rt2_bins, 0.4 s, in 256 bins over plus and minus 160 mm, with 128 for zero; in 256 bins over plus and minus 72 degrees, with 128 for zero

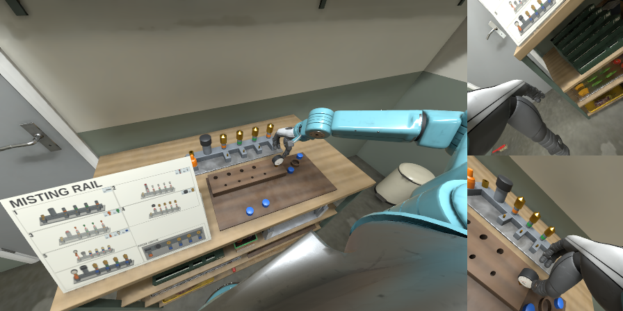R 426 -442 985, 0 0 -100, 98 -19 0, 38, tips 15 20 124, 24 73 125, 6 73 125. L 150 400 754, 0 0 -100, -100 0 0, 96, tips 15 12 123, 21 -106 124, 4 -106 125. Base. Head -30 46. Camera 117 -40 1432, 61 -35 -71, -50 -87 0

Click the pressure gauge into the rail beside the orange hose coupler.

0 128 127 124 128 128 128 156 128 128 128 128 128 128 128 128 128 128 128 128 128 128 128 0 128 128 128 128 128 128 128 128 128 128 128 128 128 128
